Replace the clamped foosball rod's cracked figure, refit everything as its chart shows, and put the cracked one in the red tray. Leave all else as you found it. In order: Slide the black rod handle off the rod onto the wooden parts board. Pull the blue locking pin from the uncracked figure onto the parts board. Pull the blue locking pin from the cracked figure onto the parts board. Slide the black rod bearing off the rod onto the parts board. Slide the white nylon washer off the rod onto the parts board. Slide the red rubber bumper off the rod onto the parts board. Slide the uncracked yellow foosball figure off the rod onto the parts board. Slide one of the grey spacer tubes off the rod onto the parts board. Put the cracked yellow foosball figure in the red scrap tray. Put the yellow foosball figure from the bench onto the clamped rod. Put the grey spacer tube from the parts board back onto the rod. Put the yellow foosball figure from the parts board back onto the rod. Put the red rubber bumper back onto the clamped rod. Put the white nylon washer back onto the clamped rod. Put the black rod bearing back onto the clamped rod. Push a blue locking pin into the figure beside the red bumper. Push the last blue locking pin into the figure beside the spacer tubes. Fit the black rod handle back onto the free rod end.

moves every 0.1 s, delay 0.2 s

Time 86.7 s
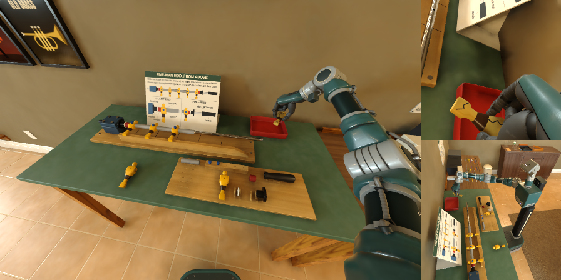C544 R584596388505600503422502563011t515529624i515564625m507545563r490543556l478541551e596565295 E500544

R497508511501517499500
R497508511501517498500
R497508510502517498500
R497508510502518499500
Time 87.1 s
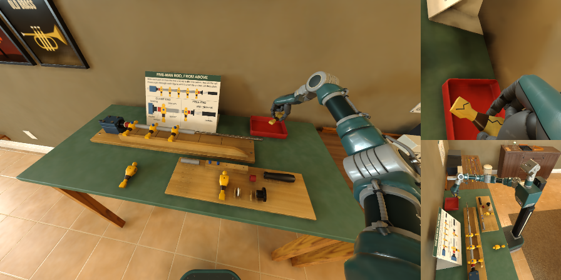C544 R584600393507600503440502580011t515529624i515564625m507545563r490543556l478541551e596567294 E500544

R498508510501518499500
R497508511501517499500
R497508511501517499500
R498508510501517498500
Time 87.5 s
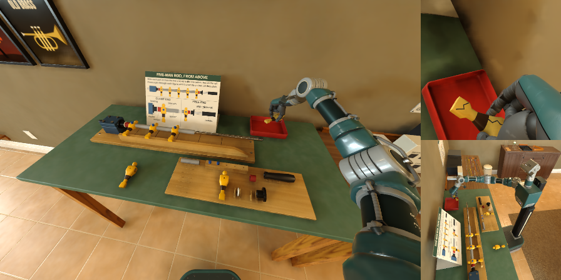C544 R583604398510600502463502593011t515529624i515564625m507545563r490543556l478541551e595568295 E500544

R498508510502517498500
R498509509502515499500
R497511506501512499500e490500508
R498514503500508499500
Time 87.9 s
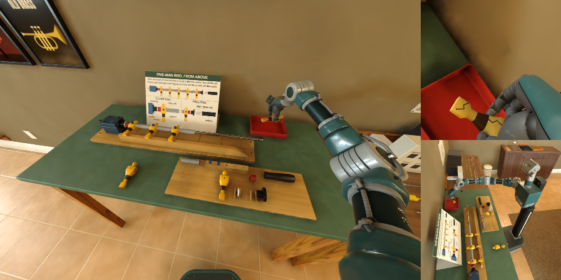C544 R583608403512599501488501599011t515529624i515564625m507545563r490543556l478541551e591569298 E500544

R499513501
R499509499
hold
hold
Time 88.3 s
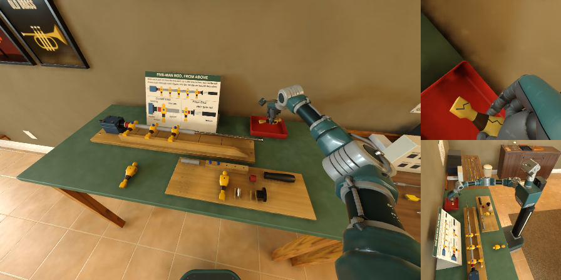C544 R583614406513599500500500600011t515529624i515565625m507545563r490543556l478541551e588570299 E500544

hold
Rt501518494i503481493
hold
hold
hold
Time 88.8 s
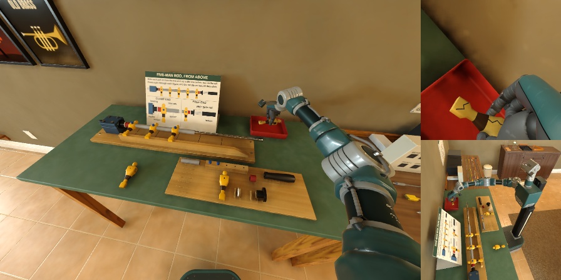C544 R583615406513599500500500600011t515529624i515565625m507545563r490543556l478541551e588571299 E500544

R499508498501501500500
R498517497503501500500
R498521496503500501500
R497520497503500501500
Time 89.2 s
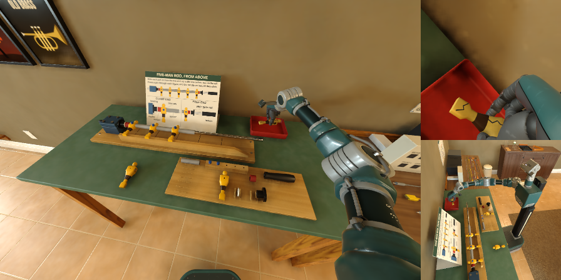C544 R583616406513599500501500600011t515528624i515564625m507545563r490543556l478541551e588572299 E500544

R497515498
R498510498
hold
hold
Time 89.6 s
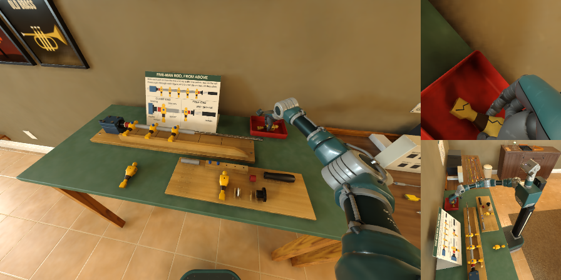C544 R582625405512599504501496600011t515528624i515564625m507545563r490543556l478541551e590576297 E500544

hold
R499499499500500501500t501510498i502490498
R500499499500500502500t500501500i500499500
Rt500499500i500501500
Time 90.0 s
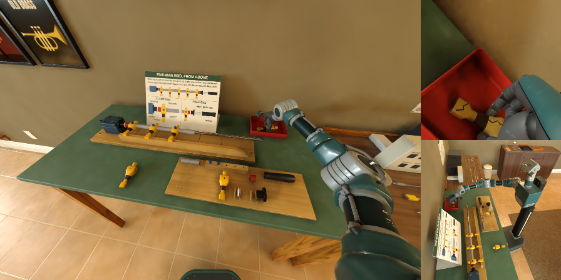C544 R582626405512599504501496600011t515528624i515564625m507545563r490543556l478541551e590577297 E500544

Rt500498500i500501500
Rt500498500i500501500
R499497498t500498500i500502500
R498487498t500492500i500509500m500499504r500498503l500500502
